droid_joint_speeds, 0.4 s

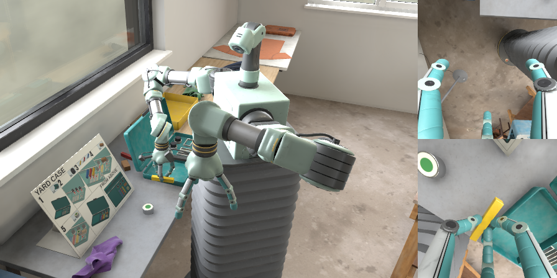R joints 79 53 -126 134 -151 75 3, 288 -247 78, 0 1 -100, -36 -93 -1, 16, tips 0 -20 147, 10 9 146, -13 9 145. L joints 2 111 23 134 -95 112 -78, 269 364 447, 0 0 -100, 0 -100 0, 142, tips 0 82 147, 71 -41 147, -71 -41 147. Torso joints 492. Base. Camera 470 1083 1079, -24 -82 -52, -97 26 4

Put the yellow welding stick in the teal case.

[-0.35, 0.93, 0.20, 0.12, -0.22, -0.11, -0.56, 0.99, 0.000, 0.000, 0.000, 0.000, 0.000, 0.000, 0.000, 0.000, 0.000, -0.01, 0.00, 0.00, 0.00, -0.01, -0.01, 0.00, 0.00, 0.000, 0.000, 0.000, 0.000, 0.000, 0.000, 0.000, 0.000, 0.000, 0.003, 0.000, 0.000, 0.000]
